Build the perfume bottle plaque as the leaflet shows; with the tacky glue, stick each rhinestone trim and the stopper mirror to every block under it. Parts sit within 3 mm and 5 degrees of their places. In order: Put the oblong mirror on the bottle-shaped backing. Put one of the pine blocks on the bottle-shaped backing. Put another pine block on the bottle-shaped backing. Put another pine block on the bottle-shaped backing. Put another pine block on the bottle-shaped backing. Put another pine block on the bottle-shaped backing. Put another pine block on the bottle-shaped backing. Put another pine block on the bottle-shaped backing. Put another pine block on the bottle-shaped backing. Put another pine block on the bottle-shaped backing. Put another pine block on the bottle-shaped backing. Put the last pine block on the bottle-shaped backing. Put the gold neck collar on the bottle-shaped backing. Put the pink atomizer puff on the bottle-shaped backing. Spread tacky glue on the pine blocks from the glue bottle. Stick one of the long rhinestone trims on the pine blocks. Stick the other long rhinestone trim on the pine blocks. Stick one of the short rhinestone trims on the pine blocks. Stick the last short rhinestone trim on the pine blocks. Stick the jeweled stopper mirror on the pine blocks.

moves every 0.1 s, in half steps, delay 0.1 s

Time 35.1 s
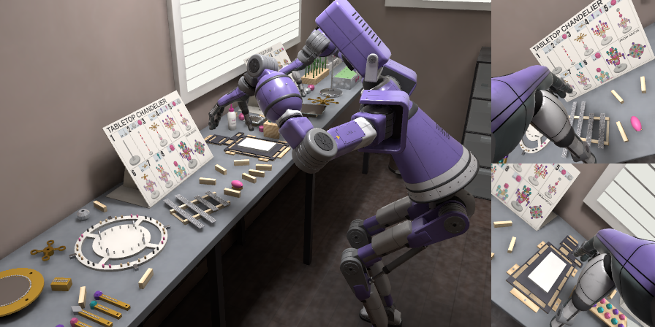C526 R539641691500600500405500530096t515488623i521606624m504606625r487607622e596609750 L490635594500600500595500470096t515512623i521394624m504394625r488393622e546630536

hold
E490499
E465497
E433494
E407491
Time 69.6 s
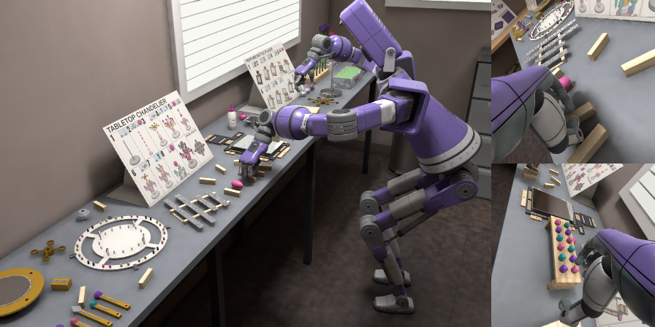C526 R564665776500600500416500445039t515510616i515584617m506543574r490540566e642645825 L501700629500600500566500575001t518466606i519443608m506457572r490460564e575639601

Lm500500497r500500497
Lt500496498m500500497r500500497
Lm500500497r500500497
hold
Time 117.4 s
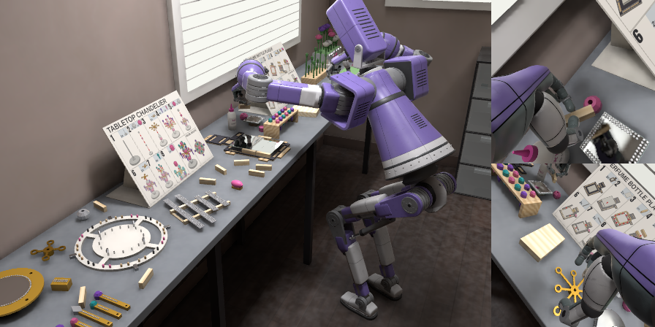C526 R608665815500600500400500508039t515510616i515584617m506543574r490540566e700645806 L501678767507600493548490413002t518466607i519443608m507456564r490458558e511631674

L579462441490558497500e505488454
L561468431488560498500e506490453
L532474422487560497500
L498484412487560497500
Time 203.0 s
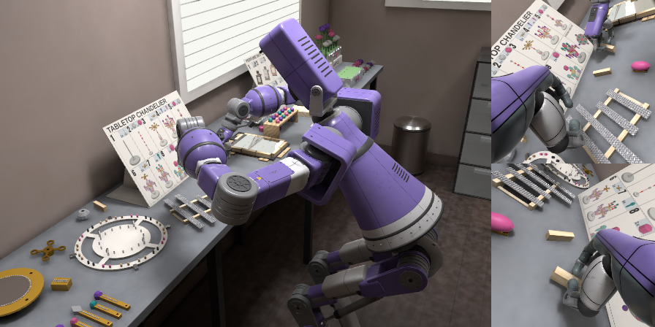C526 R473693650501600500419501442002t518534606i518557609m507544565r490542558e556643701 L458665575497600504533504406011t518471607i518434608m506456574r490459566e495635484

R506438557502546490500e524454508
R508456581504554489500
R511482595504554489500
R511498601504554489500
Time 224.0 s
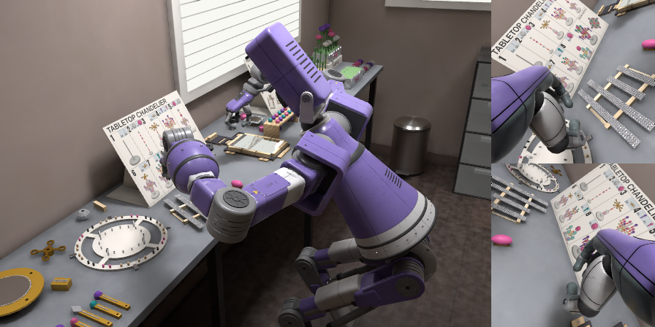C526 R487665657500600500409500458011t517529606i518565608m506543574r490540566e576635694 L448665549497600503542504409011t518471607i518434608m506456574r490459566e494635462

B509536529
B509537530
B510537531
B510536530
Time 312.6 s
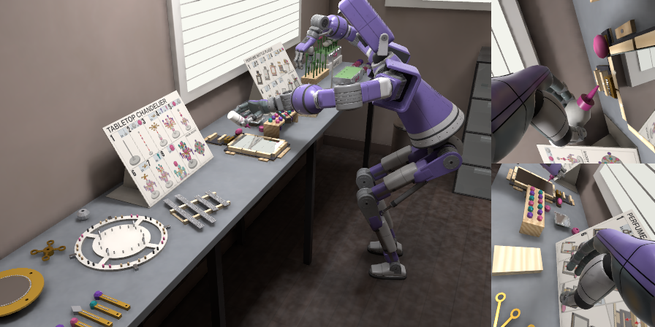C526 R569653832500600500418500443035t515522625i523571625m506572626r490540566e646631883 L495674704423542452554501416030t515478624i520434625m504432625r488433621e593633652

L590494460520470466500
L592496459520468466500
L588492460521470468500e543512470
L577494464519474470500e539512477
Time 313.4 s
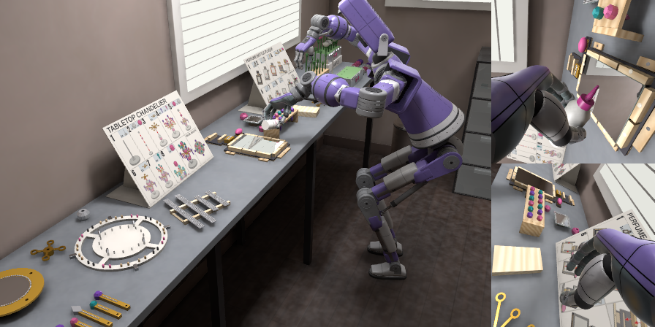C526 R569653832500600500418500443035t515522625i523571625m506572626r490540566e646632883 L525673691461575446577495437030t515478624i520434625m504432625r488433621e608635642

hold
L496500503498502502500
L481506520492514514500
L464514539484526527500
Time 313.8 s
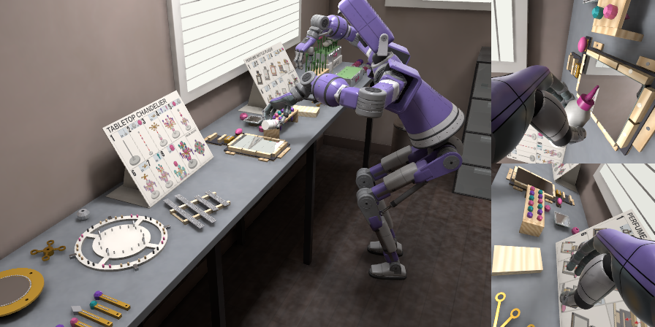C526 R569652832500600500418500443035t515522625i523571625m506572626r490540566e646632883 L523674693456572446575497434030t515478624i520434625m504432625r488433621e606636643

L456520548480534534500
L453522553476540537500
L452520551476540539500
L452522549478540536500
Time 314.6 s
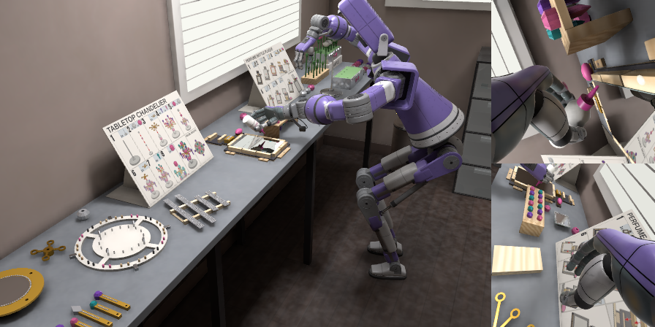C526 R569652832500600500418500443035t515522625i523571625m506572626r490540566e646632883 L505684710413532461541500409030t515478624i520434625m504432625r488433621e597644648

L500514500e496500503
L496502501e496498503
L479490510e486496511
L461480519e470488524
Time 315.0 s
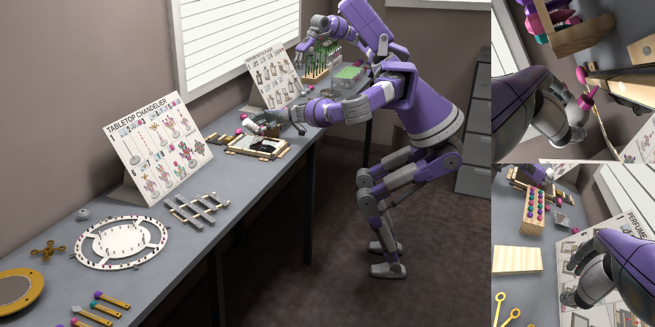C526 R569652832500600500418500443035t515522625i523571625m506572626r490540566e646632883 L503684711413531462540500409030t515478624i520434625m504432625r488433621e596643649

L444486530e454488539
L439496533
L459508521
L483520509
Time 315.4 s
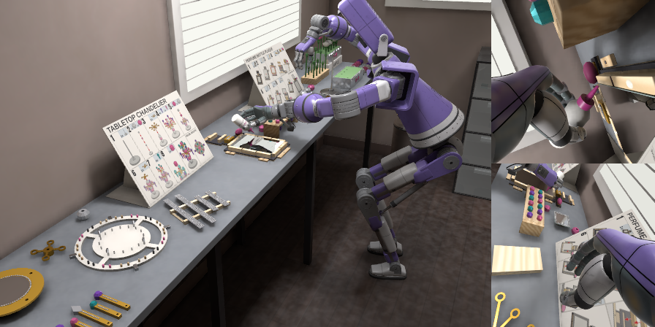C526 R569652832500600500418500443035t515522625i523571625m506572626r490540566e646632883 L492684716413532462540500409030t515478624i520434625m504432625r488433621e587642657

L498514500
hold
L500500500
hold
hold
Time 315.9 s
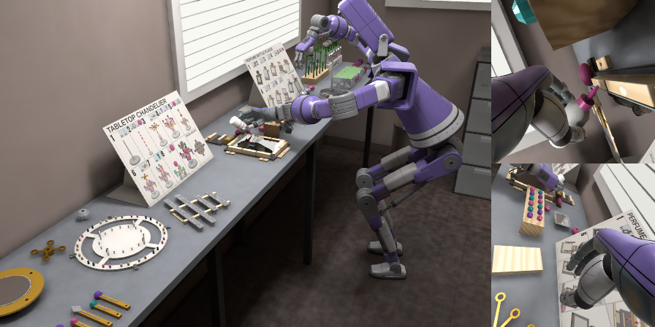C526 R569652832500600500418500443035t515522625i523571625m506572626r490540566e646632883 L492686717413531462540500408030t515478624i520434625m504432625r488433621e586643657

hold
L489488498500498500500
L477478494
L460482493500496500500
L452492492500494500500
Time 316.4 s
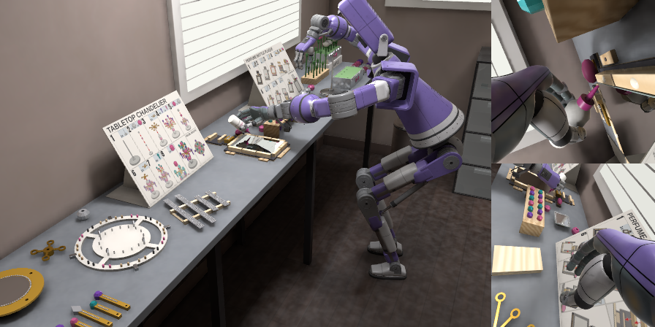C526 R569652832500600500418500443035t515522625i523571625m506572626r490540566e646632883 L487683715414531460542500409030t515478624i520434625m504432625r488433621e585642659

L456502494500494500500
L464506494500496500500
L481514497e487502517
L494518499
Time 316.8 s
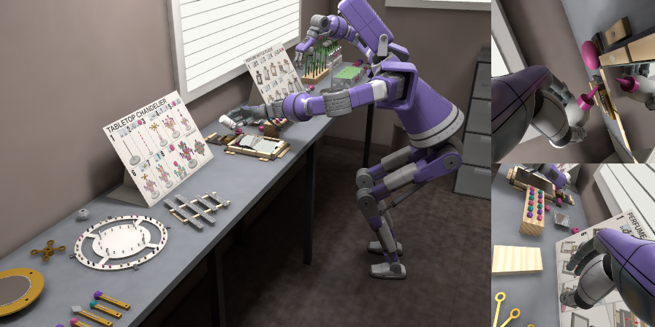C526 R569652832500600500418500443035t515522625i523571625m506572626r490540566e646632883 L480683714415532457545500411030t515478624i520434625m504432625r488433621e581642663

L500510500
L502504500
hold
hold
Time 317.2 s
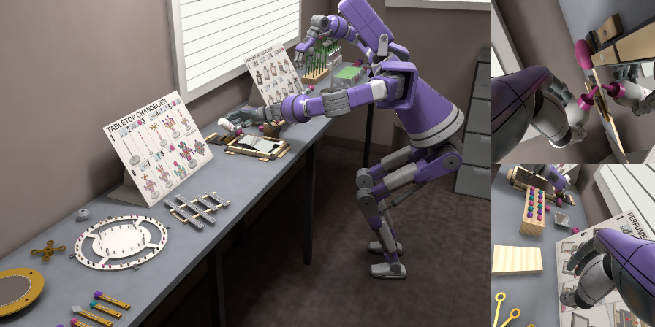C526 R569653832500600500418500443035t515522625i523571625m506572626r490540566e646632883 L480686714415532457545500411030t515478624i520434625m504432625r488433621e581643664

L500490500
L500480500502498500500
L499466504505496495500
L499460508512494486500
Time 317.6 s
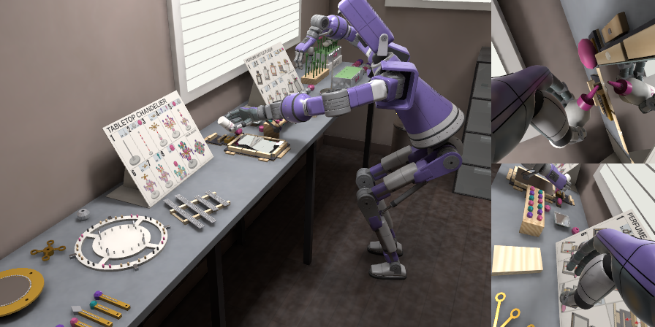C526 R569652832500600500418500443035t515522625i523571625m506572626r490540566e646632883 L479682714416534457546501411030t515478624i520434625m504432625r488433621e581641664

L499462516522488474500
L496468523532482464500
L494472525537480459500
L497478527537478457500
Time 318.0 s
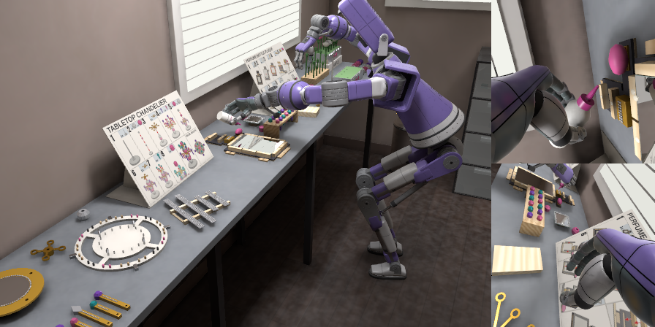C526 R569652832500600500418500443035t515522625i523571625m506572626r490540566e646632883 L479676719433561459557507418030t515478624i520434625m504432625r488433621e578631669

L497484529537478457500
L495488529537480459500
L495490529539480459500
L495494531539478457500
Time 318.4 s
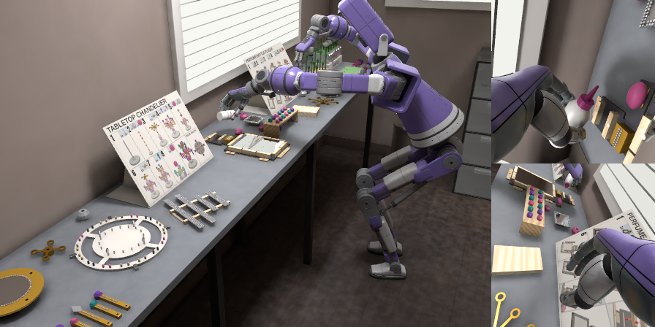C526 R569652832500600500418500443035t515522625i523571625m506572626r490540566e646632883 L479674725463588472571508431030t515478624i520434625m504432625r488433621e574627678

L495496529539478459500
L495498529540480460500
L495500529542480464500
L497500531543480468500
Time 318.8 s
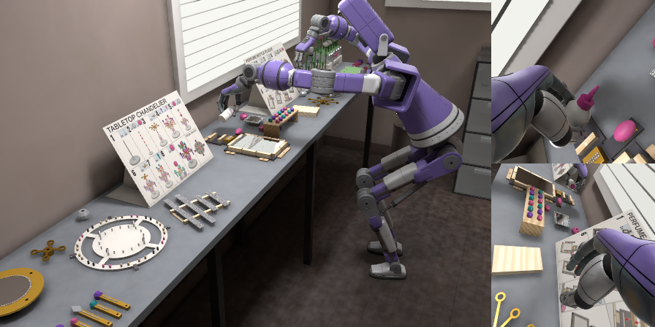C526 R569652832500600500418500443035t515522625i523571625m506572626r490540566e646632883 L480674732491599494582504443030t515478624i520434625m504432625r488433621e569631689

L497500531546478476500e491520520
L500500533552478483500e497522494
L499502529554478486500e502530477
L499504529554476486500e503532473
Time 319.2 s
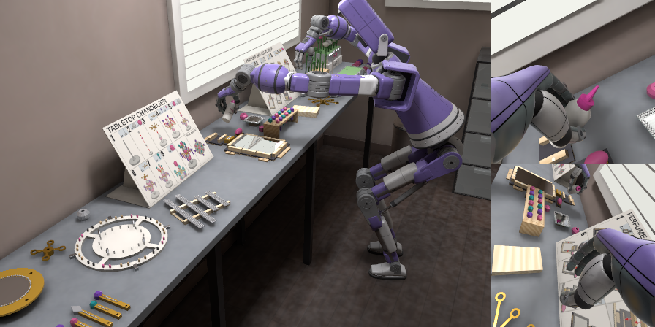C526 R569652832500600500418500443035t515522625i523571625m506572626r490540566e646632883 L480673740506595530591507458030t515478624i520434625m504432625r488433621e568636690

L501512530554476484500
L501514530554478484500
L503524526554478484500
L503528526554478486500
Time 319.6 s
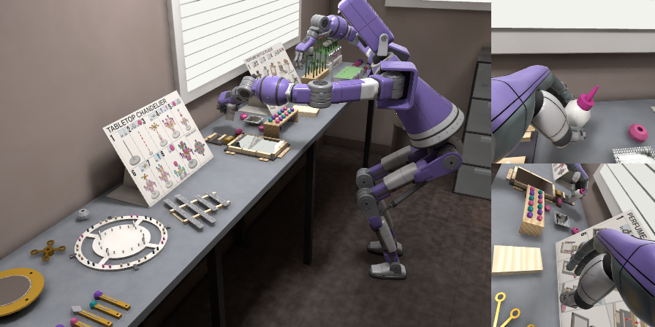C526 R569652832500600500418500443035t515522625i523571625m506572626r490540566e646632883 L480675748508574567597509478030t515478624i520434625m504432625r488433621e570646684

L502530520551478487500
L503534518545480488500
L502534512527488493500
L501538508
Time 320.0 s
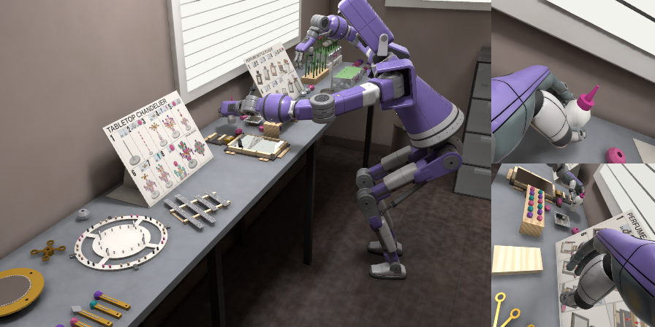C526 R569652832500600500418500443035t515522625i523571625m506572626r490540566e646632883 L480682754501545589600504496030t515478624i520434625m504432625r488433621e572658681

L501522504502500500500
hold
L500500500
hold
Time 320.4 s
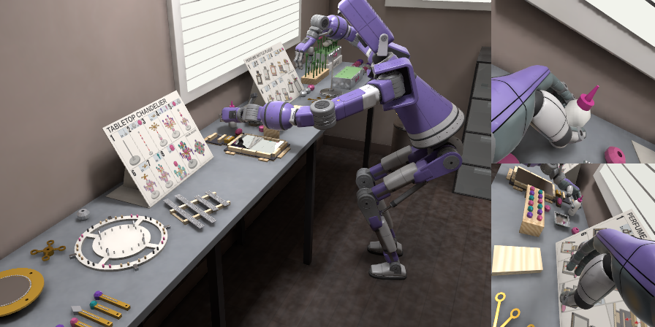C526 R569652832500600500418500443035t515522625i523571625m506572626r490540566e646632883 L480685754501545590600504496030t515478624i520434625m504432625r488433621e573661682

hold
hold
L500508500497500494500
L502516500495500493500
L502516500495500495500
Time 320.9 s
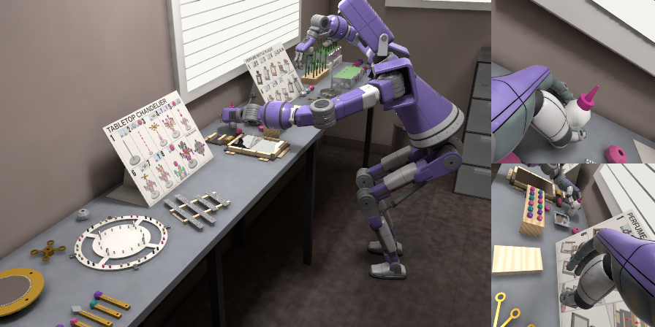C526 R569652832500600500418500443035t515522625i523571625m506572626r490540566e646632883 L481688754503547588600501496030t515478624i520434625m504432625r488433621e572660682

L500512500
L500506500
Le500494498
Li500516495m500509497r500503499
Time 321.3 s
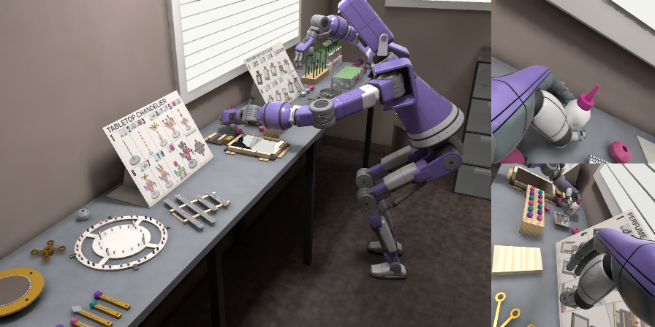C526 R569653832500600500418500443035t515522625i523571625m506572626r490540566e646632883 L481689754503547588600500496030t515478624i520434625m504432625r488433621e572660683

hold
Lt500479495i500512497m500507498r500502500
Lt500493499i500504499m500502499r500501500
Lt500501500i500499500m500499500r501500500
Lt500501500r500499500
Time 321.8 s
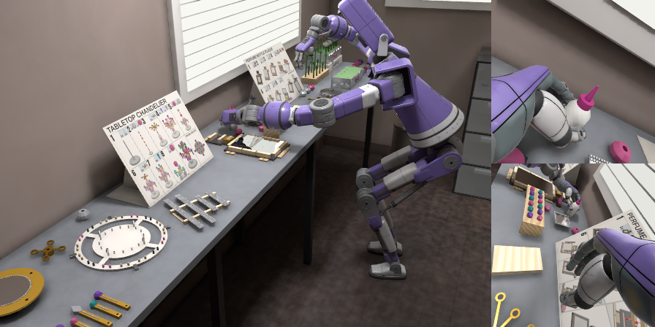C526 R569652832500600500418500443035t515522625i523571625m506572626r490540566e646632883 L481689754503547588600500496031t514479625i521433625m503431625r487433621e572659683

Lt500501500i499498500m500498500r500498500
Lt500501500i499498500m500497500r500497500
Lt500504500i500493500m500495500r500494500
Lt501509500i501488500m501490500r500489500
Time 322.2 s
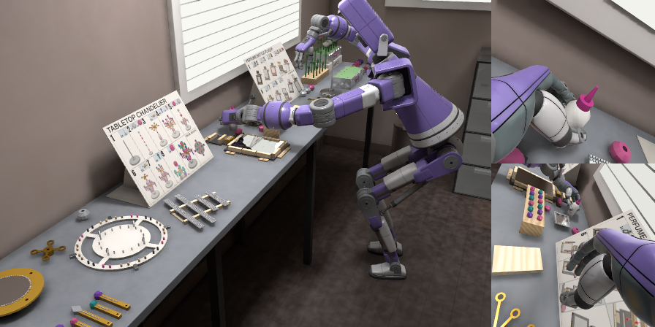C526 R569652832500600500418500443035t515522625i523571625m506572626r490540566e646632883 L481689754503547588600500496038t514482625i520430626m503427625r488429621e572659683

Lt501512500i501485500m501487500r500486500
Lt500508500r500489500
hold
hold
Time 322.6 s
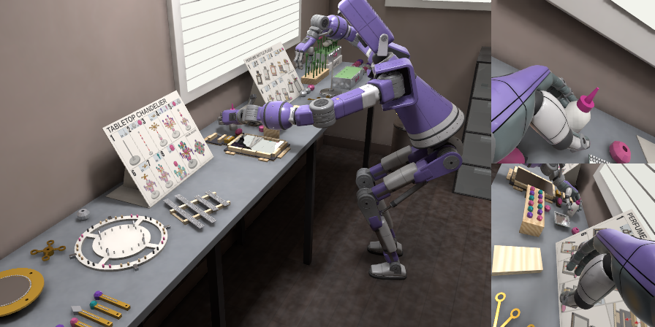C526 R569652832500600500418500443035t515522625i523571625m506572626r490540566e646632883 L481689754503547588600500496062t515492625i521415626m504415625r488415622e572659683

L500500498
L498496480
L499490460t500499500
L497484450
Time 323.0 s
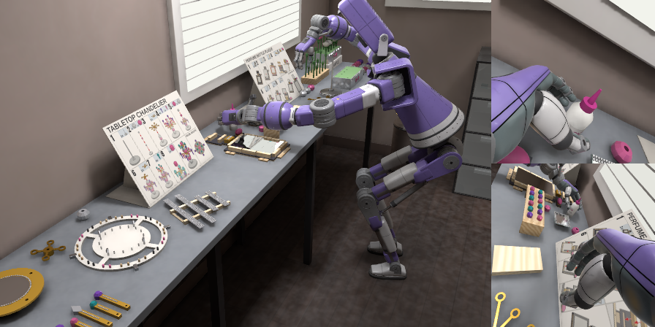C526 R569653832500600500418500443035t515522625i523571625m506572626r490540566e646632883 L480688750503547588600500497062t515492625i521415626m504415625r488415622e573659681

L498480452
L498470452
L499466460
L499474474
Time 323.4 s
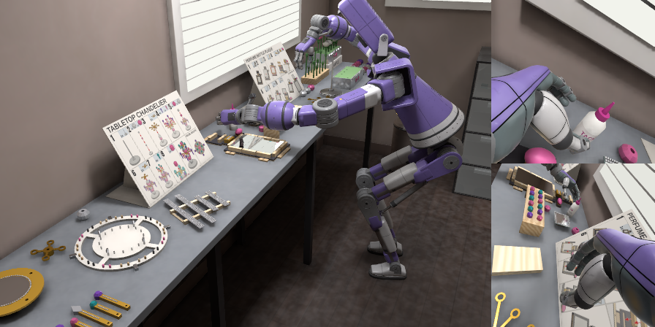C526 R569652832500600500418500443035t515522625i523571625m506572626r490540566e646632883 L480682739503547588600500497062t515492625i521415626m504415625r488415622e574657676

hold
hold
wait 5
L500500502
hold
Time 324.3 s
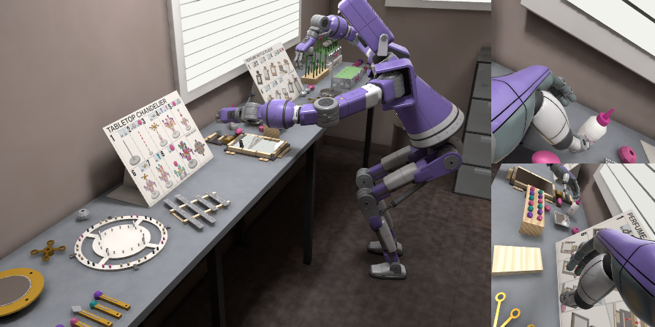C526 R569652832500600500418500443035t515522625i523571625m506572626r490540566e646632883 L480681739503547588600500496062t515492625i521415626m504415625r488415622e575656676

hold
hold
L527492491489510506500
L558484482476520512500e525472447
L581476476467528518500e540456430
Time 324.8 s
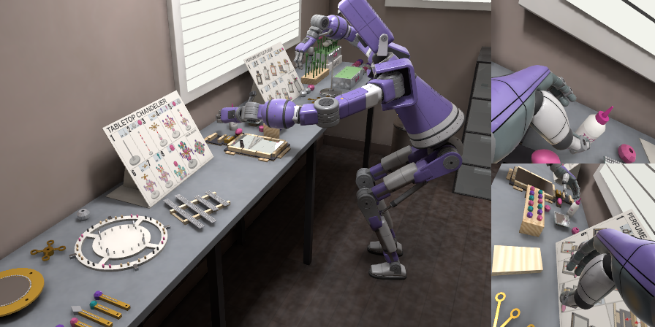C526 R569653832500600500418500443035t515522625i523571625m506572626r490540566e646632883 L484680738506552585600503492062t515492625i521415626m504415625r488415622e577653670

L595474473461534521500
L599474472459536521500
L599472474459536521500
L599472474459536519500
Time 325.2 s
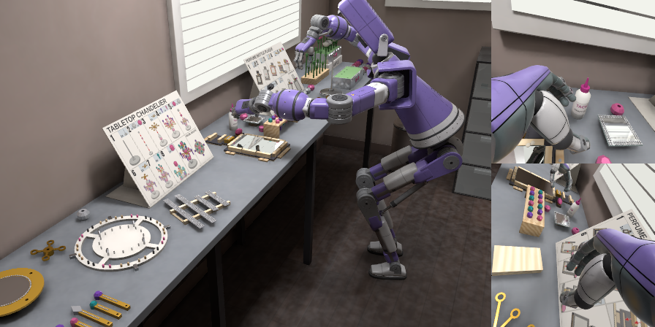C526 R569652832500600500418500443035t515522625i523571625m506572626r490540566e646632883 L504675731513575564593512466062t515492625i521415626m504415625r488415622e587645656

L603474474459536519500e551466454
L601476474459536521500e548470461
L603474474457536522500e547474465
L603474476457536520500
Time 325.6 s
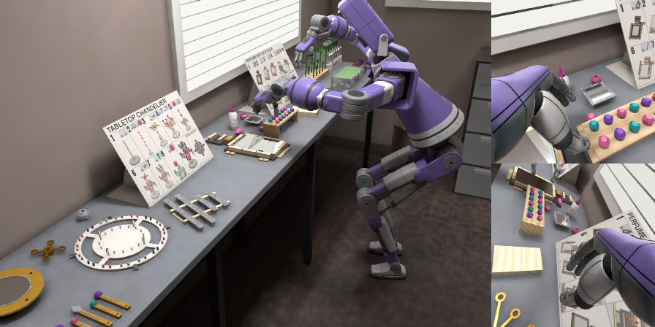C526 R569653832500600500418500443035t515522625i523571625m506572626r490540566e646632883 L526670725512593534579512440062t515492625i521415626m504415625r488415622e599639647

L597476477461534519500
L592478478463532519500
L572484481470526513500
L541492489483516507500
